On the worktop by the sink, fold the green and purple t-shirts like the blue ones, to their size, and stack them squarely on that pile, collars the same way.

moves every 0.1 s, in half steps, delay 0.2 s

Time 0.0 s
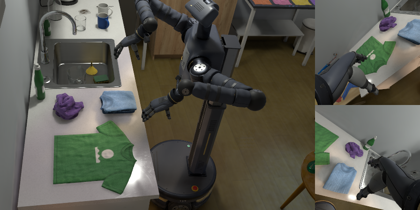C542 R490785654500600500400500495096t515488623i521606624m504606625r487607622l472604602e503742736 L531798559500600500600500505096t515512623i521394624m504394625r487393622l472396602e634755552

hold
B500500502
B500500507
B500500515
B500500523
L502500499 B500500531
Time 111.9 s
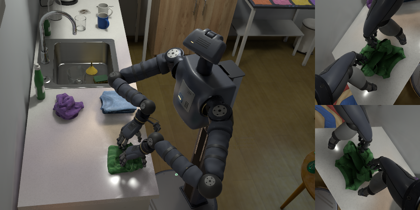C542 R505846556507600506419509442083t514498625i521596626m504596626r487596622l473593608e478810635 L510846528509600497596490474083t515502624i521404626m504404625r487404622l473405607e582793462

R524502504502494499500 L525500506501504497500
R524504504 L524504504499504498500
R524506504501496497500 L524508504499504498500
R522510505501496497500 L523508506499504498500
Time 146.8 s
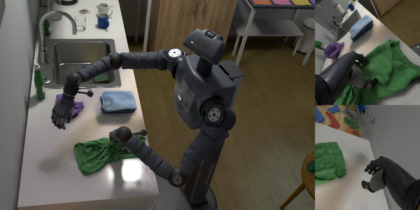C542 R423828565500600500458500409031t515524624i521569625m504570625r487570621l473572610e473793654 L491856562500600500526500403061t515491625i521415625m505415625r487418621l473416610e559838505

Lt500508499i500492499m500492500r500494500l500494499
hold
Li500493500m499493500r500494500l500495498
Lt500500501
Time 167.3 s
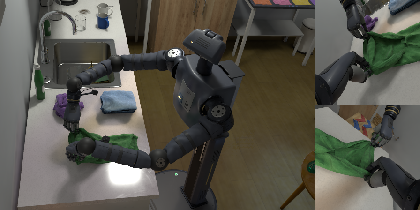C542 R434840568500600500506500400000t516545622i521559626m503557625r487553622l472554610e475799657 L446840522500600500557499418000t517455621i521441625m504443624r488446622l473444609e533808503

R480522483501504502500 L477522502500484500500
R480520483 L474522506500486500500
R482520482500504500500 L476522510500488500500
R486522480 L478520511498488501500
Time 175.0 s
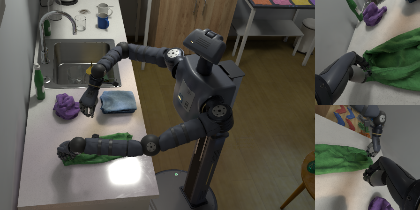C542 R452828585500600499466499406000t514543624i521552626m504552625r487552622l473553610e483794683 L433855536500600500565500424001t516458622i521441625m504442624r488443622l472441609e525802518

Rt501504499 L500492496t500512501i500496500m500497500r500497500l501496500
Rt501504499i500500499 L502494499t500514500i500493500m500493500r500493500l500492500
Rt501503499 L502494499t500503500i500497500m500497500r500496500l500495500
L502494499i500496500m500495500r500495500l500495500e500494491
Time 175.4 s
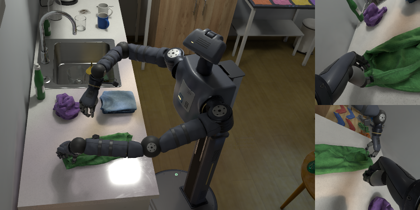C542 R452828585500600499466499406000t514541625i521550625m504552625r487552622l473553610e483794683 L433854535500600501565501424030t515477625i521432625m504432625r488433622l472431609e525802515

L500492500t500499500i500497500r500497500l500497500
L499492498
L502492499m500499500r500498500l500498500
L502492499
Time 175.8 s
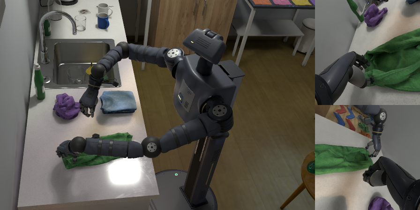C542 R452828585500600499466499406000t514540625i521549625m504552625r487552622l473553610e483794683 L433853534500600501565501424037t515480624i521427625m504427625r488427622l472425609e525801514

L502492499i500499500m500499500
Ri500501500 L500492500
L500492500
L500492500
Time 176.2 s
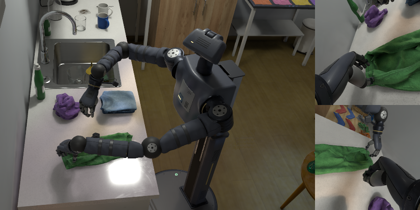C542 R452828585500600499466499406000t514540625i521549625m504552625r487552622l473553610e483794683 L434851534500600501565501424039t515480624i521426625m504426625r488426622l472424609e526801513

Rt501504498 L502494499
L502494499
hold
Rt501505498
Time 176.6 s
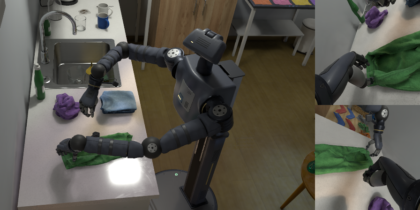C542 R451828585500600499466499406000t514540625i521549625m504552625r487552622l473553610e483794683 L434850534500600501565501424039t515480624i521426625m504426625r488426622l472424609e526801513

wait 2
L504488498
R500500500502502499500 L509476496498498501500
R503498501 L514462493498494501500
R507498501500502500500 L521454492499492498500
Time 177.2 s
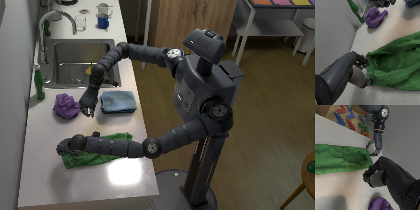C542 R451828585500600499466499406000t514540624i521549625m504552625r487552622l473553610e483794683 L434849534500600501565501424039t515480624i521426625m504426625r488426622l472424609e526801512

R510498502500504500500 L530450494499492498500
R512498503500506500500 L538452499500490500500t500499500r500501500l500501500
R517500503500506500500t500504499 L545460505500490500500t500494499i500502500m500501500
R521500503500506500500 L550468507500492500500t500496500i500503500m500503500r500504500l500502500
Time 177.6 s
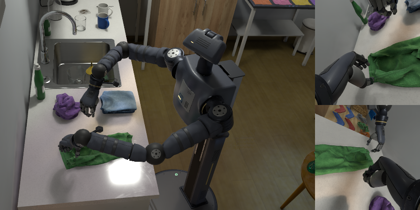C542 R452828586500600500464500407000t514540624i521549625m504552625r487552622l473553610e483794684 L438839533500600499569500427039t515480624i521426625m504426625r488426622l472424609e530802504

R528500502500508500500 L558474510502492499500t500496500i500504500m500505500r500505500l501504500e538512455
R535500503500510500500 L565478510502492499500t500497500i500504500m500505500r500505500l501504500
R539500503500510500500 L571480512500492500500t500497500i500504500m500505500r500506500l500505500
R542498504500510500500 L573484513499492498500t500493500i500508500m500505500r500506500l500508500
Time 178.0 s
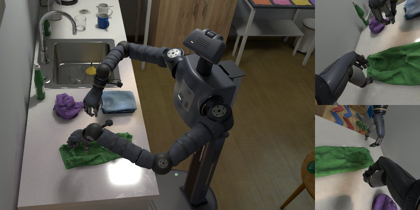C542 R457828586500600500459500409000t513540624i521549625m504552625r487552622l473553610e484794685 L449832534499600499574500432032t515476624i521429625m504429625r488429622l472426609e538805494

R542498504502510499500 L573488513501492497500t500497500m500505500r500506500l500505500
R539500503502510499500i501501500 L571492514502492499500t500494500i500507500m500505500r500506500l500506500
R538500499500510500500e500496504 L570496515500494500500t500497500m500505500r500506500l500506500
R535500499500510500500 L566498517500494500500t500497500i500505500m500505500r500506500l500506500
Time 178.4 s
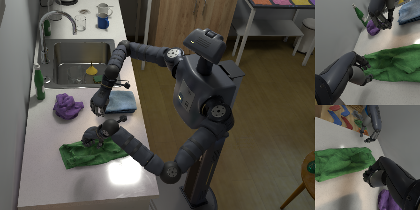C542 R466828587500600500453500412000t513540624i521549625m504552625r487552622l473553610e485794687 L464829537500600499578500437019t515470624i521437625m504435625r488436622l472434610e547808486

R531500496500510500500 L558500518499494498500t500496500i500505500m500505500r500506500l500506500
R527500496500508500500 L547500519501496497500t500496500i500505500m500505500r500506500l500506500
R521500497500506500500 L535500516502498499500t500496500i500505500m500505500r500505500l500506500
R513500496500506500500 L526500512500498500500t500496500i500505500m500505500
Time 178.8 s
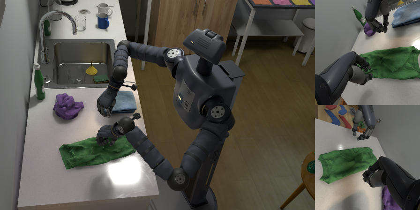C542 R472828587500600500447500415000t513540624i522549625m504552625r487552622l473553610e485794687 L477828540499600499581500441011t515467624i521442625m504441625r488443622l472440610e555811481

R507500496 Lt500496500i500504500m500505500
Ri500501500 Lt500496500
L500500500t500495500
Lt500494498i500504498m500502499
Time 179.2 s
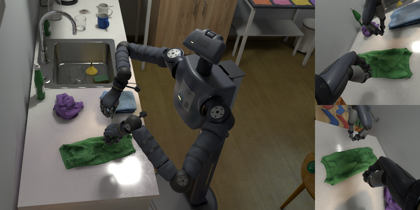C542 R476828586500600500443500418000t513540624i522549625m504552625r487552622l473553610e485794686 L484828543499600499582500442000t515461624i521448626m504448625r488449622l472447610e557813480

Lt501486495i499509497m500504498 B499500499
Lt501486494i499509496 B492500494
Lt501495499i500504499m500501500 B478500484
Lt501498499i500503499 B463501473
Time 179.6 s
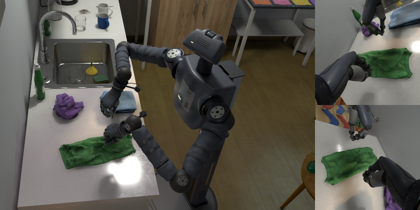C542 R476828586500600500443500418000t513540624i522549625m504552625r487552622l473553610e485794686 L484828543500600499582500442000t515458624i521449626m504450625r488449622l472447610e557813480

R511494508 L511494508 B451502464
Lm500500499 B444502459
R507496505 L507496505 B442502459
B446502462
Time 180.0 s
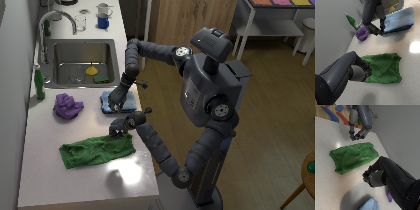C542 R488829599501600500437500422000t513540624i522549625m504552625r487552622l473553610e504794699 L493829556500600500577500437000t515459624i521449626m504451625r488449622l472447610e562813488

Lm500501500 B454501467
R496502495 Lm500501500 B466501476
L496502495 B481500486
R494502496
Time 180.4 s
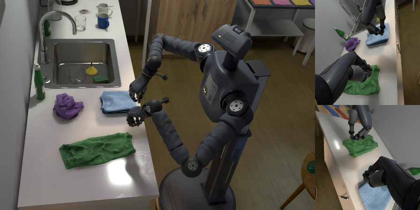C542 R512828620500600500428499430000t513540624i522549625m504552625r487552622l473553610e538794717 L511828577499600499570500428000t515459624i521449626m504450625r488449622l472447610e571813501

hold
hold
hold
Li500502499
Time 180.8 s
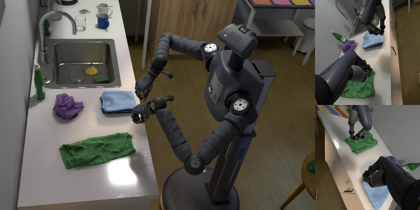C542 R516828624500600500427500432000t513540624i522549625m504552625r487551622l473553610e545794720 L515828580499600499568500426000t515459624i521449626m504451625r488449622l472447610e573813503

hold
hold
Lt500497499
hold
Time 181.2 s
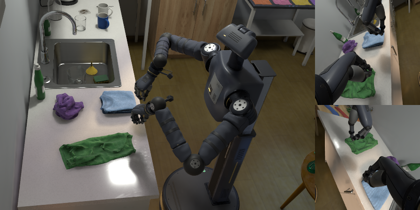C542 R516828624500600500427500432000t513540624i522549625m504552625r487551622l473553610e545794720 L515828580499600499568500426000t515459624i522449626m504451625r488449622l472447610e573813503

hold
R498498487500498500500 L502498490500494500500
R490500471500494500500 L498500477500486500500
R482502453500492500500 L493504463500480500500i499503499
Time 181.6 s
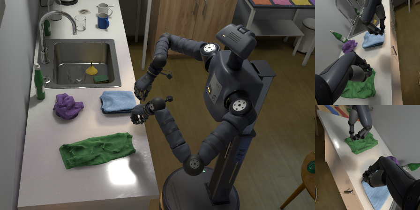C542 R516828624500600500427500432000t513540624i522549625m504552625r487551622l473553610e545794720 L515828580500600499568500426000t515459624i522449626m504451625r488449622l472447610e573813503

R477504440500490500500 L491506453500474500500t501496499
R472508429500488500500 L491506444502470499500
R468510425500486500500 L488508439500466500500
R465512424500486500500 L484514441500468500500i500504499
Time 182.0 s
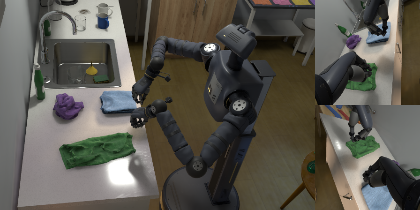C542 R512828615500600500431500428000t513540624i522549625m504552625r487551622l473553610e539797711 L513829573500600499577500437000t515458624i521449626m504451625r488449622l472447610e576813500

R464516426501488502500 L481518447500470500500t500497499i500503499
R465520433499490503500 L479518452500474500500
R464522440498490501500 L478520460500478500500
R463524447498490501500 L475524468500484500500
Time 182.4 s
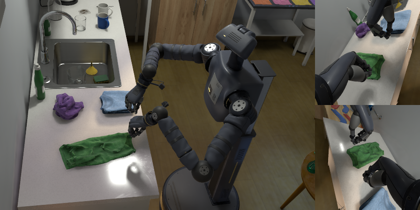C542 R505831599500600501438501421000t513540624i522549625m504552625r487551622l473553610e531800696 L510831561500600500590500457000t515458624i521449626m504451625r488449622l472447610e582813495

R463526451498492501500 L473526476500488500500
R461530457500494500500e490504456 L470530484
R461534461500496500500e491502458 L468536489t501497499
R460544464499496503500 L467546492t501496499i499503499
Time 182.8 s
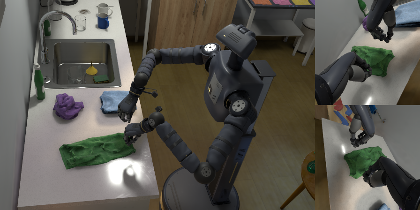C542 R498836588500600500443500418000t513540624i522549625m504552625r487551622l473553610e527802684 L506836554500600500595500468000t515458624i521449626m504451625r488449622l472447610e584814495

R460554468499496503500 L466554494
R465558475 L469556495
R471552481500498500500 L473552495t501497499i500503499
R479540488 L480542496
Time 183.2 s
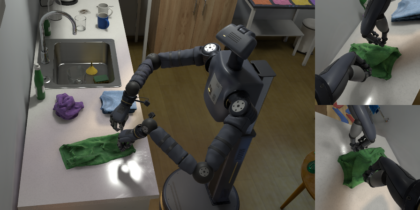C542 R488846578500600500447500415000t513540624i522549625m504552625r487551622l473553610e526804675 L498846551501600500595499470000t515458624i521448626m504451625r488449622l472447610e583817497

R486528494 L485528496
R492516497498500501500t502512495i499494497m500497498r500495500l500496500 L493514499
Rt503521491i498489495m500495497 Lt501489496i499509497m500503499r500504500l500504500
Rt504523490i498488494 L500500500t502481492i499514495m501505498
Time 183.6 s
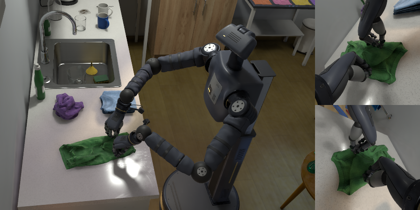C542 R483855575500600501448501415000t513540624i522549625m504552625r487551622l473553610e527808670 L493855550501600500595499470000t515458624i521448626m504451625r488449622l472447610e582820500

Rm501496498 Lt503478491i499515494m501506497
Lt503480491i498514494
hold
Rt508523492 Lt503483492i495509496
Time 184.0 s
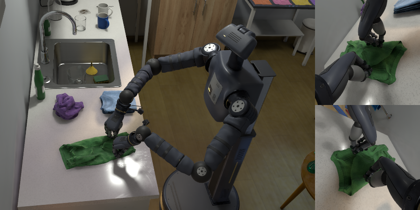C542 R483856575500600500448500415000t510543623i518546624m504551624r487547622l472549610e527808670 L493856550500600500595500469000t515456623i524452625m505451625r488453622l472451610e582820500

Li496510495m500507497
R500502500t508523491i501489495 L500502500
L500504500
L500504500i497511495
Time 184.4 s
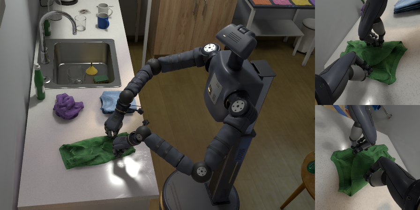C542 R483856575500600500448500415000t509543624i518546624m504552625r487547622l472549610e527808670 L492856550500600500595500470000t514453622i524453625m504450625r488453622l472451610e582820500

Ri497492496 L500504500
R500502500
Ri497494497 L500504500
hold
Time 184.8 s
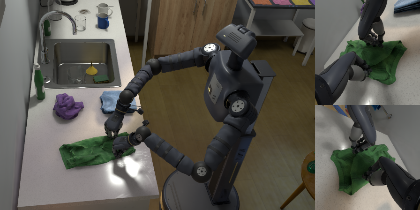C542 R483856575500600500448500415000t512546623i523542623m504553625r487547622l472549610e527808670 L492857550500600500595500470000t512453622i521451625m504450626r488453622l472451610e583821500

hold
R500502500i499492496 L500504500
hold
hold
R500502500i498494497
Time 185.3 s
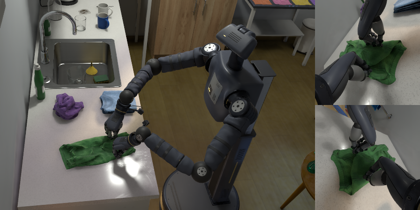C542 R483856575500600500448500415000t510546623i519543623m504554625r487547622l472549610e527808670 L492857550500600500595500470000t512453622i520451625m504450626r488453622l472451610e583821501

hold
R504502503t506518492 L504502503
R510502506500502500500i500493497 L508502507
R514502511 L514504511500502500500
R520502515500504500500 L518504514500504500500
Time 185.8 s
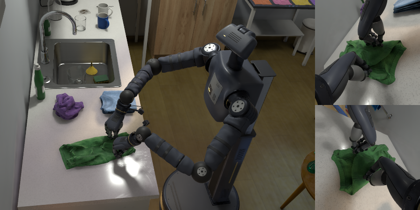C542 R484856576500600500448500415000t509547622i519542622m504555626r487547622l472549610e527808670 L493857550500600500595500470000t512453622i520451625m504450626r488453622l472451610e583821500

R527502518500504500500 L522502518500504500500
R530504521502504499500 L526504521500504500500
R531504523502506499500 L528504522500506500500
R532502524499506498500 L528504522
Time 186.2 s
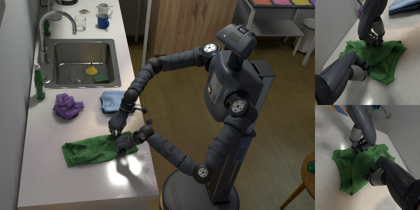C542 R488856579499600500445499416000t508547622i518542622m504555626r487547622l472549610e528809674 L497857553500600500595500467000t512453622i520451625m504450626r488453622l472451610e584822500

R532502524499504498500 L528504522501506497500
R531504523502504499500 L528504522501506497500
R531504523502506499500 L528504522500506500500
R531502523500506500500 L528504522500504500500
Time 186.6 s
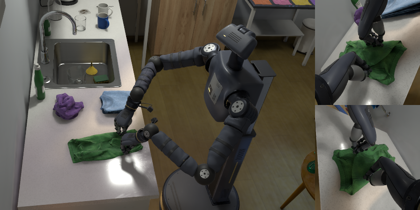C542 R495856584500600500442500418000t508547622i518542622m504555626r487547622l472549610e530811681 L503857558500600500593500463000t512453622i520451625m504450626r488453622l472451610e586823499

R531504523499506498500 L529504524499504498500
R533504522 L527504524499506498500
R532504524502506499500 L527504523502506499500
R531504523502506499500 L528504522502506499500
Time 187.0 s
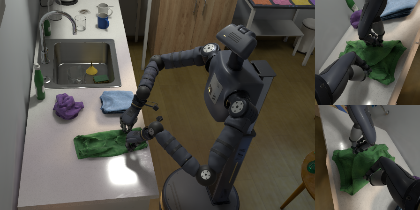C542 R501856588499600500439499421000t508547622i518542622m504555626r487547622l472549610e533813686 L508857562499600500592500461000t512453622i520451625m504450626r488453622l472451610e588824499

R531504523502506499500 L528502522
R531504523 L528504522499506498500
R528504522499504498500 L526504521
R525504519499504498500 L522502518500504500500
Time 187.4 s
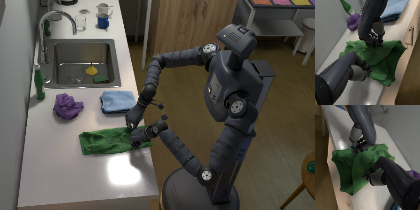C542 R508856593499600500436500423000t508547622i518542622m504555626r487547622l472549610e535814691 L514857567499600500590500457000t512453622i520451625m504450626r488453622l472451610e590825499

R520504513 L516504514
R513504509502502499500 L512504510502502499500
R507504505
hold
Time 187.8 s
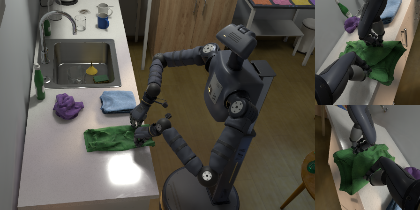C542 R513856596499600500434499425000t508547622i518542622m504555626r487547622l472549610e538815695 L518857570499600500589501455000t512453622i520451625m504450626r488453622l472451610e591826499

hold
hold
R503490501497504499500 L504490500501500502500
R506478504495506503500 L509478500503498505500
R510472506490506507500 L513470500504496509500
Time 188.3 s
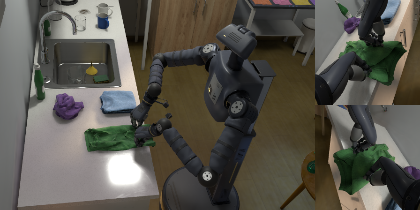C542 R514856597499600500434500425000t508547622i518542622m504555626r487547622l472549610e538815696 L519857571499600500589501455000t512453622i520451625m504450626r488453622l472451610e591827499

R515472508487506511500 L520470499507494514500t505484493
R525480510483508515500t508511495i501498499m500494497r500503500l500503500 L527478500510494520500t505490496i500508497m501504497r500498500l500498500
R532488511480508519500t507500500i502504501m500497498r500506500l500506500 L533486499511494523500t504500500i500500499m500499499r500494500l500496499
R537492513481506520500t506486502i501516503m500506499r500516501l500514500 L540490500510494526500t503514502i500488500m500489499r499483502l500487500
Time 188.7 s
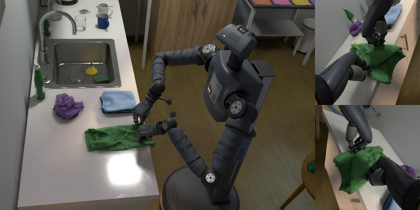C542 R516850598493599492430490429000t508547622i518542622m504555626r487547622l472549610e540815699 L522851571491599504590510458000t512453622i520451625m504450626r488453622l472451610e595826497

R540494514479504521500t506491502i501512502m500501499r500507500l500505500 L543492501511496528500t502508502i500493501m500496500r500494500l501494500
R541496516479504521500t505483503i501522504m500508500r501511499l500508500 L543494501511496528500t503514502i500493499m500490500r500490499l500489500
R540498514480506523500t505491502i501511502m500502500r501502499 L541496502511496528500t501505501i500496500m500497501r500499498l500496500
R536500514480506523500t501488500i501513500m500510500r500510500l500510500 L537498502512494530500t500511500i500488500m500490500r500491499l500492500
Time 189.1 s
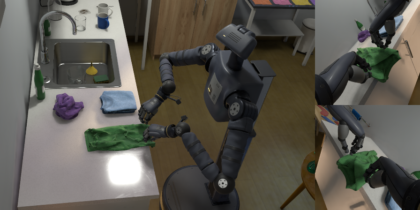C542 R524849601478595478431469435001t513539623i520553624m504558625r487558622l472559610e549820707 L529849571471595512587531463004t514462624i521444626m504443625r487442623l473442609e609829493

R530502512478504524500t500497500i500503500m500502500r500503500l500504500e558520532 L534502501512494530500t500503500i500495500m500498500r500498500l500497500
R526504512480504523500t500490500i500510500m500510500r500510500l501509500 L529504499511494528500t500510500i500490500m500491500r500491500l500490500
R523504511480506523500t500496500i500503500m500503500r500503500l500505499 L524504499510496529500t500503500i500497500m500498500r500497500l500496500
R520508510480506523500t500489500i500510500m500511500r500511500l500512499 L521508501510496529500t500510500i500490500m500490500r500490500l500490500
